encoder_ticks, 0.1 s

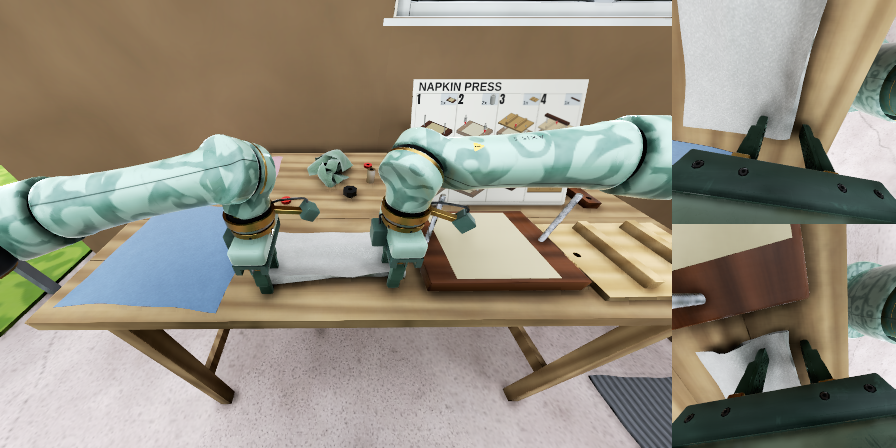R joints 125 33 -104 111 -108 97 -42, 502 -119 18, -1 0 -100, -100 3 1, 45. L joints 107 32 -83 111 132 -119 28, 501 106 17, -1 0 -100, -100 2 1, 45. Torso joints 143. Base. Head -3 41. Camera 247 -4 360, 75 -4 -66, -5 -100 0
3472,2423,867,3315,815,3153,1573,45,3270,2407,1105,3305,3544,694,2365,45,143,0,0,2048,2016,2518

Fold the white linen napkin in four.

3469,2423,866,3317,813,3150,1576,45,3266,2408,1105,3307,3539,696,2364,45,143,0,0,2048,2016,2518
